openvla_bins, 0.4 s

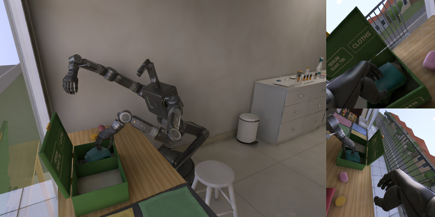R -600 -115 1318, 2 94 35, -10 35 -93, 28, tips 15 26 124, 21 68 126, 4 68 125, -13 69 122, -28 71 109. L -340 224 1133, -13 95 29, 92 1 39, 36, tips 15 -21 124, 21 -72 125, 4 -72 125, -13 -73 122, -28 -75 109. Base. Camera 1419, -1 -94 -35

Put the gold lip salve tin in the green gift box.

128 128 128 128 128 128 74 128 128 128 128 128 128 128 128 128 128 128 128 128 128 128 128 106 123 134 130 116 95 128 128 128 128 128 128 128 128 128 128 128 128 128 128 128 128 128 128
